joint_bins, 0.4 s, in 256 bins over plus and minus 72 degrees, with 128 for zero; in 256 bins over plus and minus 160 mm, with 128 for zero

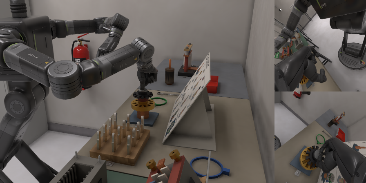R joints 73 32 -65 79 95 -73 -39, 529 -90 1041, 0 -1 -100, 18 98 -1, 2, tips 17 34 106, 18 58 107, 7 44 72, -10 40 64, -21 39 58. L joints 88 42 -80 109 121 -77 -56, 341 79 1103, 0 0 -100, 51 86 0, 29, tips 16 -16 107, 16 -78 108, 6 -43 74, -10 -40 66, -21 -39 59. Torso joints 377. Base. Camera 554 -1136 1430, -5 93 -36, 100 5 -1

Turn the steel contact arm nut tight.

126 135 124 158 75 132 228 1 127 129 129 128 127 128 128 128 126 128 128 125 128 128 126 128 128 128 128 128 128 128 79 128 128 128 128 128 128 128 128 128 128 128 128 128 128 128 128 128 128 128
